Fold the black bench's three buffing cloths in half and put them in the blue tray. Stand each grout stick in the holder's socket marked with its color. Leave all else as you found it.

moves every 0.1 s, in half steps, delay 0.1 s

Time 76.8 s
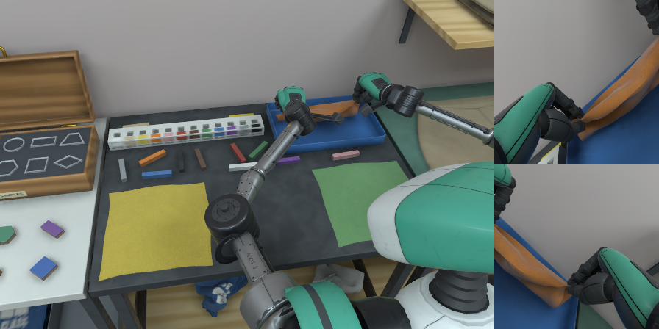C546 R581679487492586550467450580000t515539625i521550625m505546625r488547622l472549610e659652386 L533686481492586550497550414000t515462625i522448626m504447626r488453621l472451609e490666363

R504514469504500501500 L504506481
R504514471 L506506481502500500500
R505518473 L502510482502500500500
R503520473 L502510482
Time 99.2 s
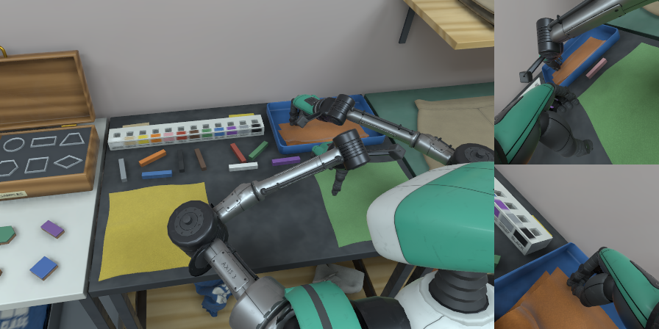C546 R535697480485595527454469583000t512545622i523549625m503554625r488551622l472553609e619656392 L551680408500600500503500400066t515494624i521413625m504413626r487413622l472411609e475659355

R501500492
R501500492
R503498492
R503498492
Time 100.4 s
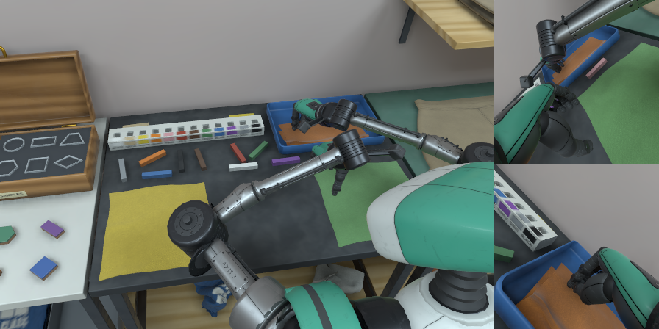C546 R536697475485595527454469583000t511550621i520545624m503554626r488547622l472549609e625655392 L551680408500600500503500400066t515494624i521413625m504413626r487413622l472411609e475659355

Ri499483491
Ri498483491
hold
hold
Rt508527484
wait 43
R504490497t508525486i498486493m502489495r500501500l500501500 Lt500499500i500501500m500501500
R506478497t506509495i500499499m501498497r499508501l499507501
R508470497500502498500t504485502i500516502m500508500r499516501l500514501 L502500498
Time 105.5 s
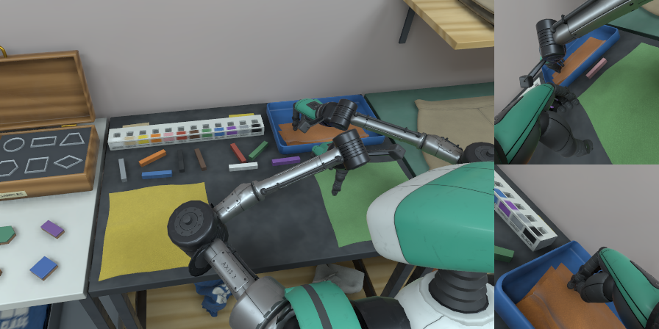C546 R536695475485595527454469583000t512551621i521545624m504555626r488548622l472550609e626655392 L551680408500600500503500400065t515493624i521413625m504413626r487413622l472411609e475659355

R510468497498502498500t504476503i500520501m500512499r500518500l500523500 L502502498
R510468497t504475504i500520502m500511500r501511499l501515499
R514470498498502500500t502493503i500505501m500497500r501499499l501499499 L502502498
R528474496498504498500t500497501i500502500m500499500r500501500l500498499
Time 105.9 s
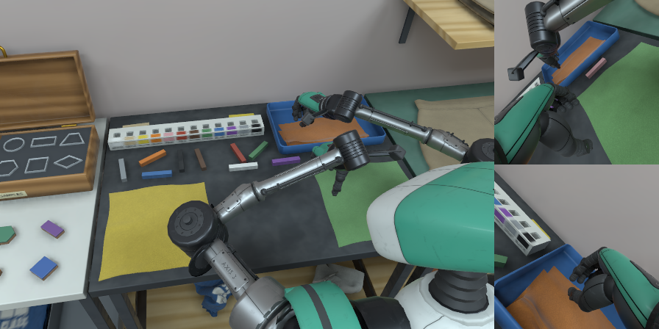C546 R538689475486596526455471584022t515529624i521565626m504567625r488565622l472570610e628652392 L551680408500600500503500400064t515493624i521413625m504414626r487413622l472411609e476659355

R546480494t500494500i500506499m500505500r500507500l500504500e540484499 L502502498
R556482495498502498500t500487500i500514500m500514500r500514500l500512500e550486497
R564484496496504499500t500484500i500517500m500515500r500514500l500516500e554490495 L502502498
R568486495494504499500t500484500i500516500m500516500r500516500l500516500e556492493
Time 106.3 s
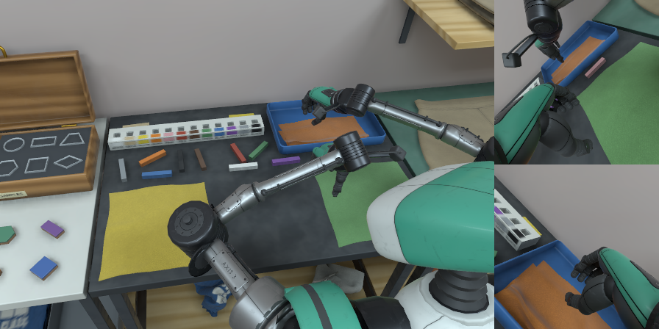C546 R549685474488596525457472586037t515521625i521573626m504573625r488574622l472575610e638649392 L551681408500600500503500400064t515493624i521413625m504414626r487413622l472411609e476660355

R572482495496504499500 L500500500
R574484492496504499500 L502502498
R573486490496504499500
R571488491496504497500 L502502498
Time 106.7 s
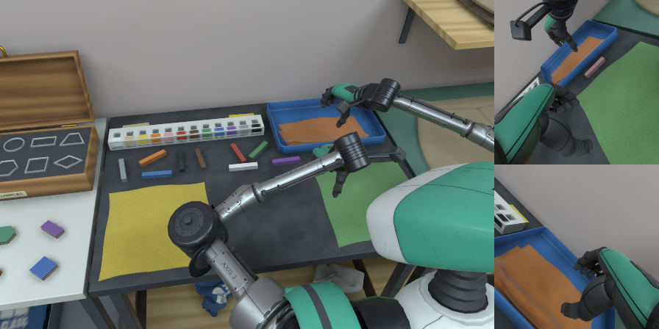C546 R562682473489597523459475588062t515508625i521586626m504586625r488587622l472589609e648648390 L551681408500600500503500400064t515493624i521413625m504414626r487413622l472411609e476660355

R569488491496504497500 L502504498
R563488490496504499500e546494480
R553490489496504499500e538490481 L502502500
R531494492
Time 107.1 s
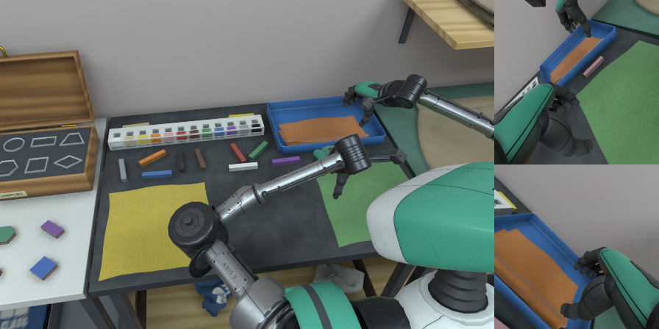C546 R578679471491597521461478589063t515508625i521586626m504586625r488587622l472589609e659648386 L552682407500600500503500400064t515493624i521413625m504414626r487413622l472411609e476660355

hold
R500502500
hold
R503500496 L500498498
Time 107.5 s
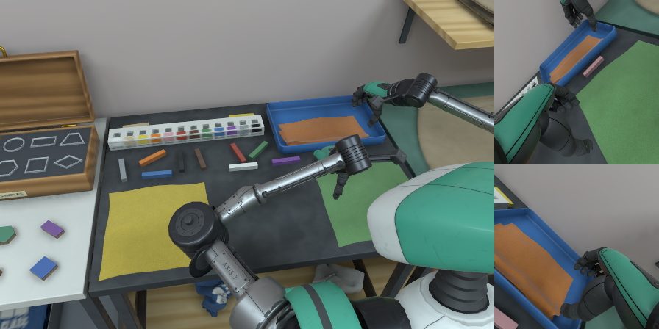C546 R582679470492598519462479590063t515508625i521586626m504586625r488587622l472589609e662647384 L552683407500600500503500400064t515493624i521413625m504414626r487413622l472411609e476660355

R514500480496500499500 L500500498
R524500465494502499500 L502502498500502500500
R528500454494504499500 L502504498
R530502450494504497500 L502506498
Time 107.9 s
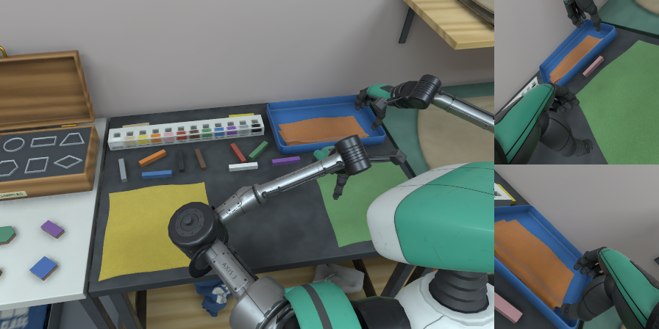C546 R584679466493598517462481591063t515508625i521586626m504586625r488587622l472589609e665647383 L552683407500600500503500400064t515493624i521413625m504414626r487413622l472411609e476660355

R527502448492502497500 L504506497
R527502446492502497500 L504506499
R529502442492504497500e537492471 L504508499
R527504442492504497500 L504508497
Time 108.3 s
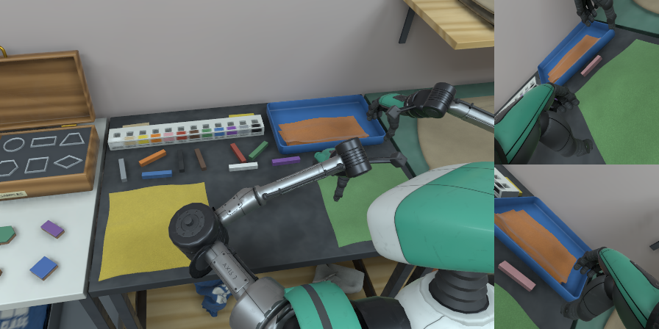C546 R591680455495599513464486592063t515508625i521586626m504586625r488587622l472589609e673647378 L553684407500600500502500400064t515493624i521413625m504414626r487413622l472411609e476661355

R525504442492502497500 L504508497
R523504443492502499500 L502508498
R523504445494502499500 L502508498
R519504447494502497500 L504508497500502500500
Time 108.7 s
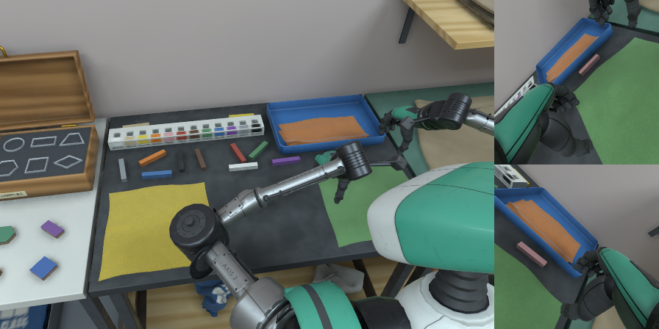C546 R597680442497600508467492594063t515508625i521586626m504586625r488587622l472589609e681647371 L553686407500600500502500400064t515493624i521413625m504414626r487413622l472411609e476662355

R514508452494502497500 L504508499
R508514455496502499500 L502510500
R506518453496504499500 L502510498
R508520453496504499500 L504508497
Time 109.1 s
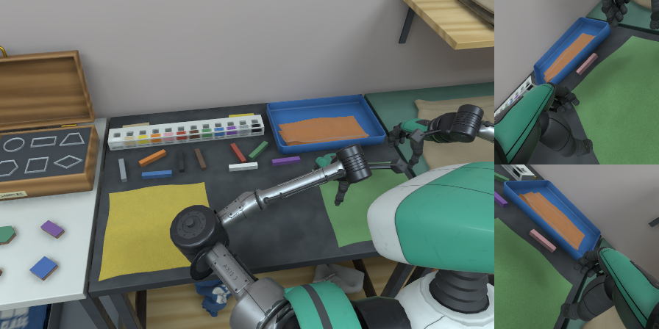C546 R600682432498600505468495595063t515508625i521586626m504586625r488587622l472589609e685648366 L554688407500600500501500400064t515493624i521413625m504414626r487413622l472411609e476663355

R506522453496502499500 L504508499
R506522455496502499500 L504510499
R505522459496502499500 L502510498
R505522461 L502510498
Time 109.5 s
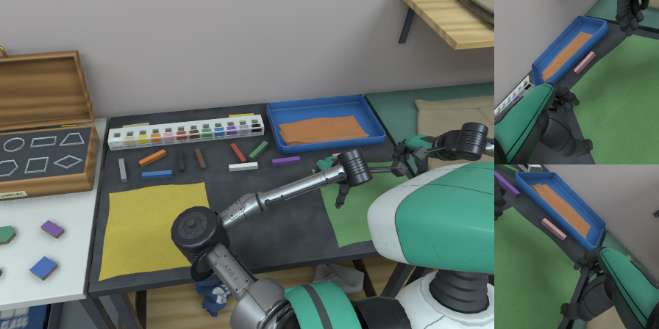C546 R602687421500600502470498596063t515508625i521586626m504586625r488587622l472589609e689650362 L555690406500600500501500400064t515493624i521413625m504414626r487413622l472411609e476664355

R504520465496502501500 L502508500
R503518473 L502508500
R502516486 L500510500
R501514494 L500512500
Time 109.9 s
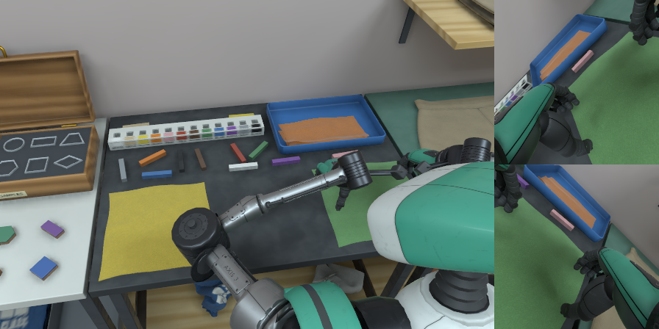C546 R603692414500600500472500596063t515508625i521586626m504586625r488587622l472589609e691651359 L555693406500600500501500400064t515493624i521413625m504414626r487413622l472411609e476665355

R500512498 L500512500
R500512500e500498500 L500512498
R500512500e498494500 L500512498
R500510500 L500510500
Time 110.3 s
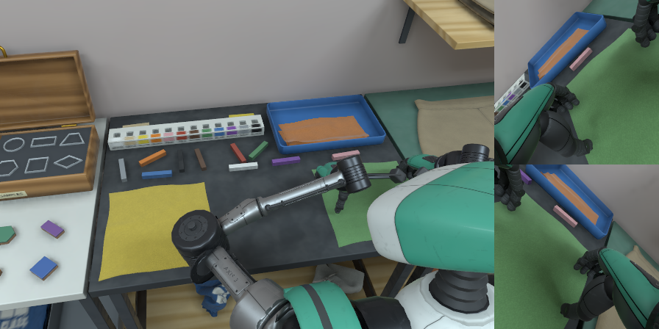C546 R603695413500600500472500596063t515508625i521586626m504586625r488587622l472589609e692652358 L555695406500600500501500400064t515493624i521413625m504414626r487413622l472411609e476667354

R500508500 L500508500
R500508500 L500508500
R500504500 L500504500
hold
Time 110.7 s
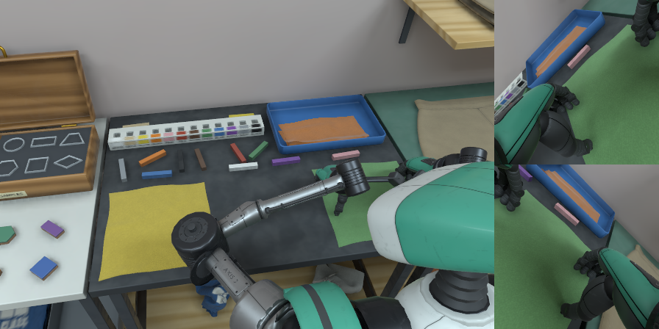C546 R603697413500600500472500596064t515507625i521586626m504586625r488587622l472589609e692651358 L555698406500600500501500400064t515493624i521413625m504414625r487413622l472411609e476667354

hold
Rt500505500i500495500m500494500r500495500l500497500 Lt500495500i500506500m500506500r500505500l500504500
Rt500511500i500489500m500489500r500489500l500491500 Lt500489500i500511500m500511500r500511500l500510500
Rt500511500i500489500m500488500r500488500l500490499 Lt500488500i500512500m500512500r500512500l500510500
Rt500511500i500488500m500488500r500488500l500490499 Lt500489500i500511500m500512500r500512500l500510500
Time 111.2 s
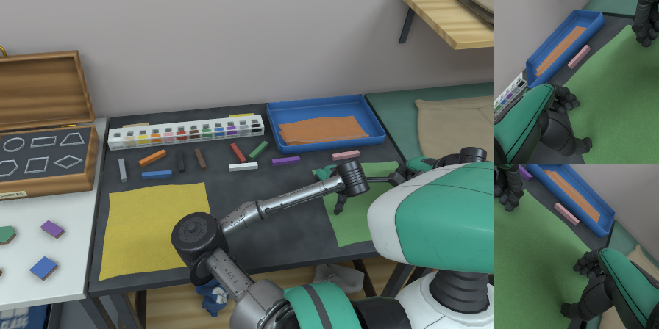C546 R603697413500600500472500596057t515510625i521581626m504582626r488582622l472584610e692651358 L555698406500600500501500400055t515489624i521419625m504417626r487418622l473416610e476667354

Rt500510500i500494500m500494500r500495500l500496500 Lt500491500i500505500m500506500r500505500l500504500
Rt500511500i500496500m500495500r500496500l500495500 Lt500497500i500504500m500506500r500504500l500504500
Rt501513497i500492498m500495498r500494500l500492500 Lt500497500l500503500
Rt503529492i499483495m500490497r500492500l500490500 Lt501493498i500505499m500503499r500506500l500507500
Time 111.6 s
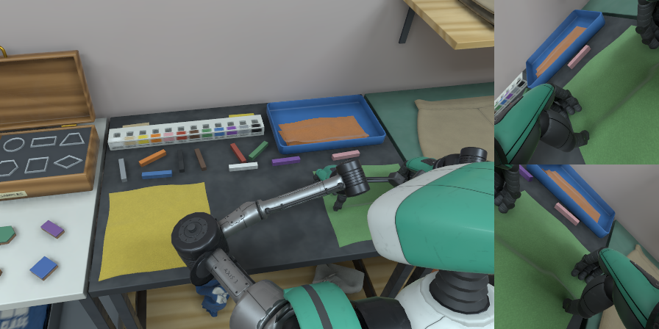C546 R603697413500600500472500596038t514517625i521570626m504571626r488571622l472573609e692651358 L555697406500600500501500400035t515479625i521430625m504427626r487429622l472426610e476667354

Rt503533489i499480494m500488497r500492500l500492500 Lt502479495i500511498m500507498r500506500l500507500
Rt502519494i499489497m500492499r500494500l500494500 Lt502472491i500515496m500509497
Rt498485505i501510504m500503502r500498500l500498500 Lt502476491i499513496m500509497r500503500l500503500
Rm500500502r500494500l501495500 Lt502480491i499513496m501509498r500504500l500504500
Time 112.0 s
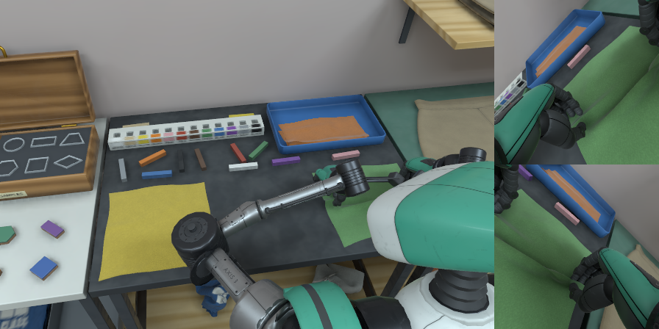C546 R603697413500600500472500596001t516542619i520556622m504560623r488562622l472564609e692652358 L555698406500600500501500400008t517460620i521441623m504433624r487435622l472433610e476668354

Rl501495500 Li499512496m501507499r500504500l500504500
Rm500496501r500494500l500495500 Lt503483492i500514495m500506499r500505500l500505500
Ri500502500m500496500r500494500l500495500 Lt503483492i500517494m500505499r500505500l500505500
Rm500495500r500494500l500495500 Li499516494m500505499r500505500l500505500
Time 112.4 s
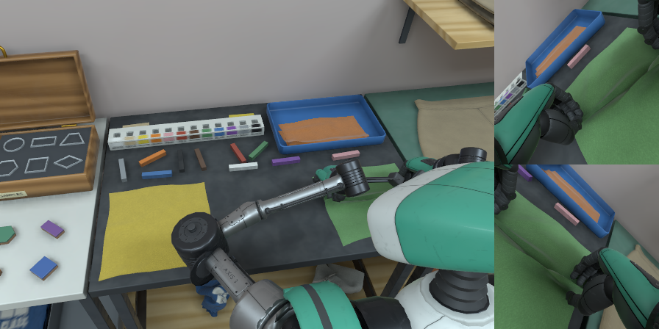C546 R603697413500600500472500596019t515528624i521565625m504560625r488555622l472558609e692651358 L555698406500600500501500400000t517449617i521443624m504443622r487440622l472438610e476668354

Rm500495500r500494500l500495500 Lt502486493i498517494m500504500r500504500
Rm500495500r500495499l500495500 Lt503486492i499517493m500505499r500504500l500504500
Rm500494499l500495500 Lt503485492i500518493
Rm500494499 Li498518492m500505498r500503500l500503500
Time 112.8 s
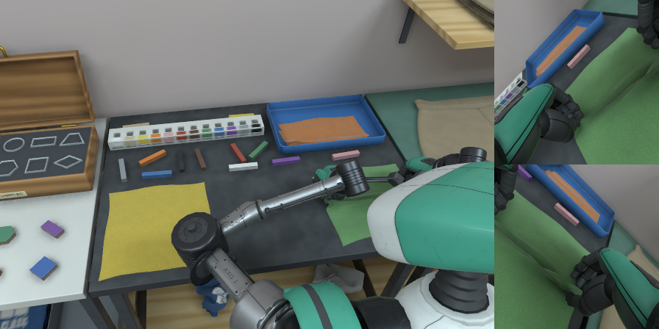C546 R603697414500600500472500596019t515527624i521566625m504556626r487549622l472552609e692651358 L555698406500600500501500400000t516448617i522444624m504446622r487445622l472443610e476667354

Rm500494499r500499500 Lt503485492i496516493
Rm500495500 Lt505484491i498518492m501506498r500502500l501502500
Rt500502500m500499500r500504500l500502500
Rt502516496i499493498m501497498r500506500l500506500 Lt504484491r500501500l500502500
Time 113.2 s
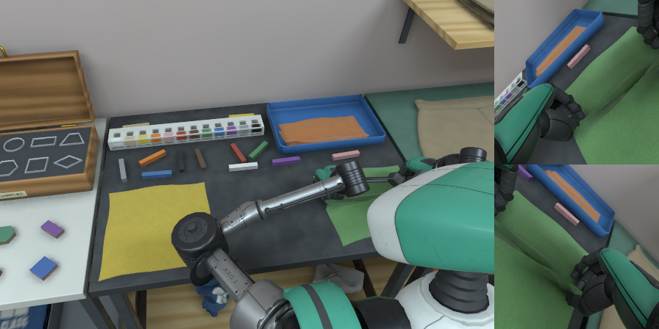C546 R603697413500600500472500596016t515527624i521566625m504550625r487547621l472548609e692652358 L555698406500600500501500400000t515446617i524448624m504446623r487448622l472446610e476668354

Rt503530490i499485496m501493496r500505500 Li495510495m500507497r500501500
Rt504536484i499481494m501491495 Lt499515509i497496504m500500503r500504500l500504499
Rt503527487m501490495r500499500l501500500 Lt499515509m500501503
Rt502524488i500487495m501489495r500497500l500498500 Lt500512508i498501501m500502502
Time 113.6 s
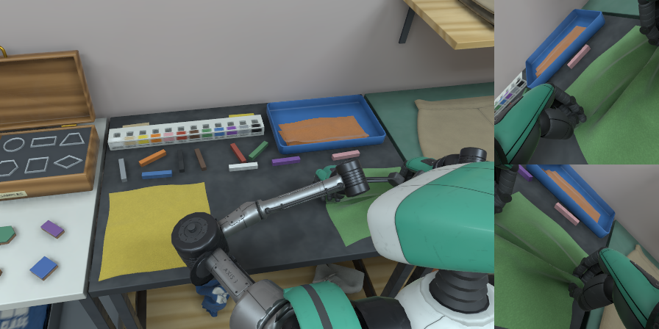C546 R603697413500600500472500596000t518543620i520557623m504549625r487552621l472554609e692652358 L555698406500600500501500400000t515445619i523450625m504448625r487451622l472450609e476667354

Ri500486494m501488494l500497500 Lt501508505i498504499m500505500l500501500
Rt501525487i499485494m499487494r500497500l500497500 Lt501507504m500506499
Lt502499499i497512496m501505498
Ri499484494 Lt504485491i497519492m502509495
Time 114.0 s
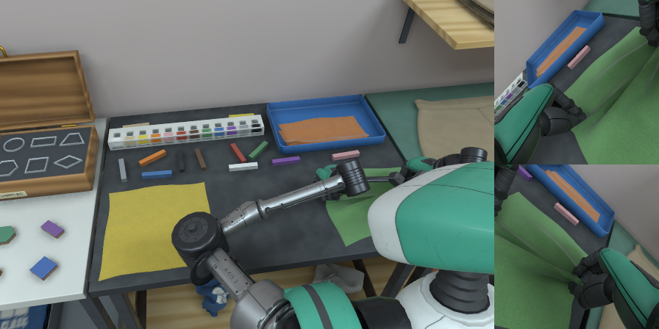C546 R603697413500600500472500596000t519544621i521558624m505548626r487549621l472551609e692651358 L555697406500600500501500400000t514446622i523448626m503449627r487453622l472451609e476667354

Rt501525486r500499500l500499500 Lt506472483i496525487m502514492
Ri499483493 Lt506473485
Rt501526486r500499500l500499500 Li497524488
Lm501514493
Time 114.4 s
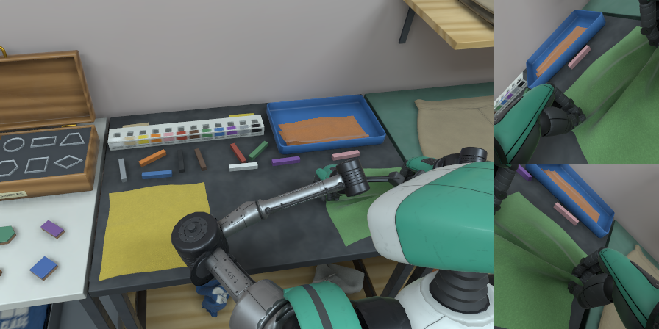C546 R604697414500600500472500596000t519544621i522557624m506548626r487548621l472550609e692651358 L555697406500600500501500400000t514444621i522450626m504449626r487453622l472451609e476667354

Lt505474484
Rm499488493
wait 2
Lt506475484
hold
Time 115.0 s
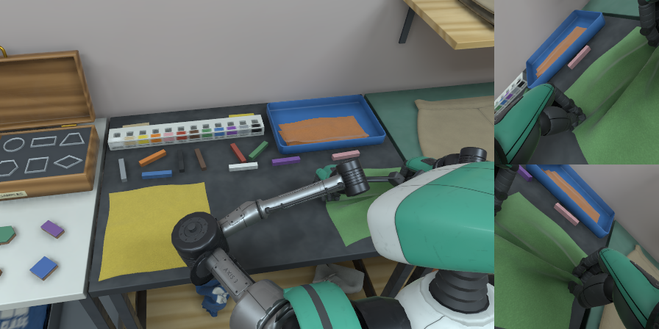C546 R603697414500600500472500596000t519544621i522558624m505547626r487547621l472549609e692651358 L555697406500600500501500400000t514443621i522450626m503450626r487453622l472451609e476667354

Ri498482493
hold
Rt501526486
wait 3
Rt501526485i501481492
hold
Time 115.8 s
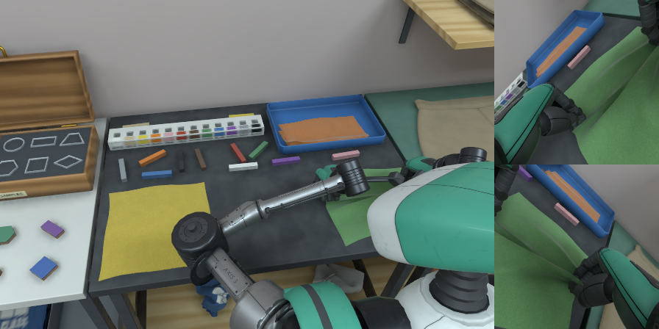C546 R603697413500600500472500596000t519545621i519558625m505548626r487547621l472549609e692651358 L555697406500600500501500400000t514442620i522450626m503450626r487453622l472451609e476667354

hold
hold
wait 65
L500496498t506476485i496522489m502512493
L500488498500500500500t504489494i497513494m501504497r500494500l499494501
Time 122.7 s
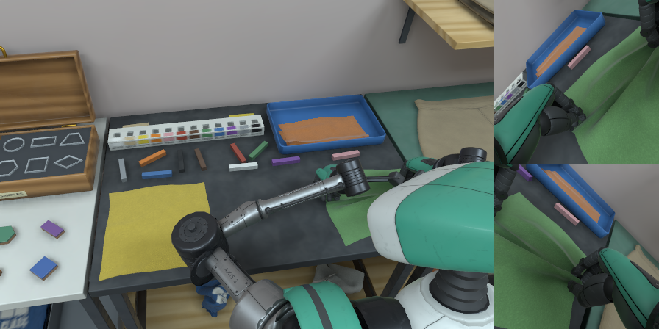C546 R603697413500600500472500596000t520545621i523558625m505546625r487547621l472549609e692652358 L555697406500600500501500400000t514442620i522450626m503450626r487453622l472451609e476667354

L500482498502500500500t502515502i499495499m500491500r499484501l498485502
L500480498t502531504i500481500m499481499r499477500l499479501
L500480498502500500500i501480500m501481499r500482500l501481499
L502484498t503529507m501484501r501489499
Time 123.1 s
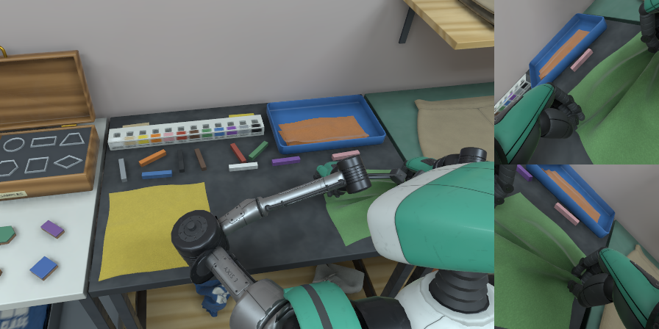C546 R603697413500600500472500596000t520545621i523558625m505545624r487547621l472549609e692652358 L555693406500600501501501400005t514458621i522439625m503436625r486431622l471431610e476666354

L501490496502500500500t501521503i499489501m501492500
L501496496l501498500
L501500496502500500500
L501502494
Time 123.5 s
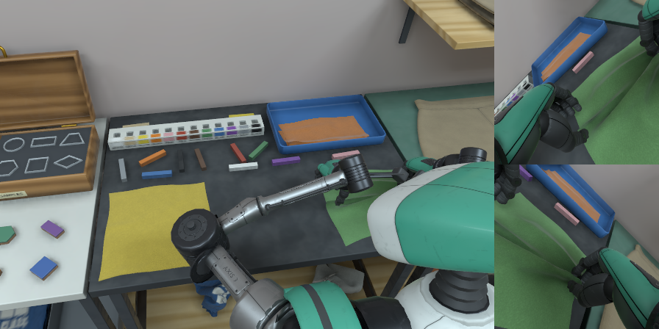C546 R603697413500600500472500596000t520545621i523558625m505545624r487547621l472549609e692652358 L555692405500600502501502400034t515477624i521428626m504428625r487427622l472425609e476665355

L501502494502500500500
L501500494
L501500494502500500500
L499502494
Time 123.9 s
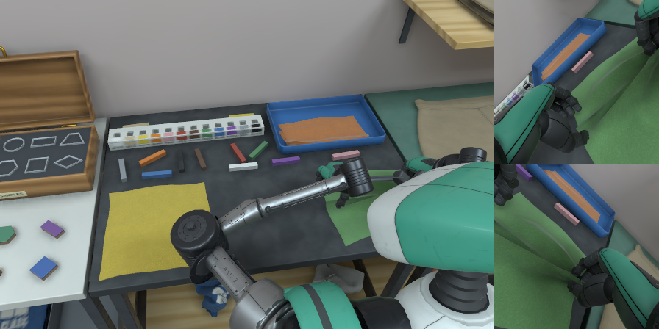C546 R603697413500600500472500596000t521545621i523558625m505545624r487547621l472549609e692652358 L556692404500600504501504400035t515478624i521428626m504428625r487427622l473425609e476666354

L499506496
L500510500
L500512500
L500514500
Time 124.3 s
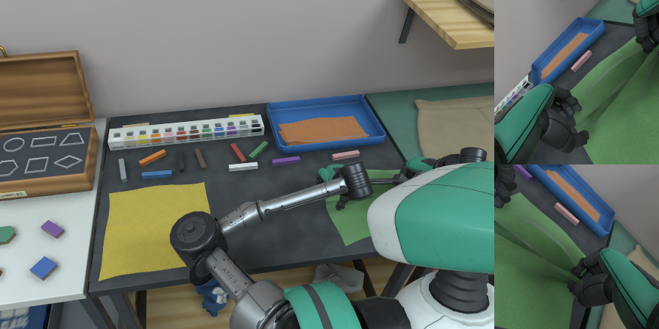C546 R603697413500600500472500596000t521545621i523558625m505545624r487547621l472549609e692652358 L556694404500600504501504400036t515478624i521428626m504428625r487427622l473425609e475667354

L500514500
L500514500
L500512500
L500508500
